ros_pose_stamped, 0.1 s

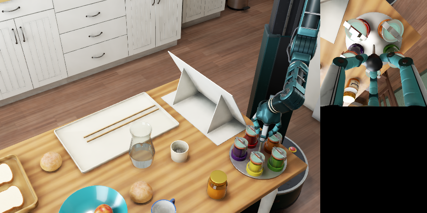R 457 -185 138, 0 0 -100, 73 69 0, 33, tips 0 -24 152, 22 12 152, -22 13 152. Base. Camera 1504 -528 1155, -76 -5 -65, -7 100 0
pose: {position: {x: 0.4568, y: -0.1853, z: 0.1385}, orientation: {x: 0.395, y: 0.919, z: 0.000, w: 0.001}}
gripper: {position: 0.0325}
thumb: {thumb_x: 0.0000, thumb_y: -0.0237, thumb_z: 0.1517}
index: {index_x: 0.0215, index_y: 0.0124, index_z: 0.1517}
middle: {middle_x: -0.0218, middle_y: 0.0126, middle_z: 0.1515}
base: {forward: 0.0000, left: 0.0000, turn_left: 0.000}

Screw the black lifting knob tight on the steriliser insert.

pose: {position: {x: 0.4576, y: -0.1844, z: 0.1394}, orientation: {x: 0.609, y: 0.793, z: 0.003, w: 0.001}}
gripper: {position: 0.0175}
thumb: {thumb_x: 0.0000, thumb_y: 0.0049, thumb_z: 0.1359}
index: {index_x: -0.0133, index_y: -0.0075, index_z: 0.1269}
middle: {middle_x: 0.0122, middle_y: -0.0064, middle_z: 0.1281}
base: {forward: 0.0000, left: 0.0000, turn_left: 0.001}
